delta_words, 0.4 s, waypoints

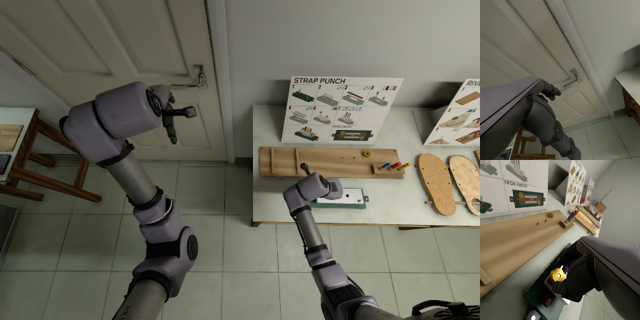R 322 846 205, 0 100 1, 98 0 21, 19, tips 12 30 124, 22 65 125, 5 64 125, -12 43 56, -28 40 51. L -175 479 297, -1 100 0, 23 0 -97, 96, tips 15 12 123, 26 -105 124, 5 -106 125, -16 -106 122, -40 -102 103. Base. Camera 918, 0 93 36, 100 0 0

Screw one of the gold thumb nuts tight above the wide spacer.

R up 1 tipaway 0 open 2t500499500i500501500m500501500r500499500l501499502 L right 0 B500499500
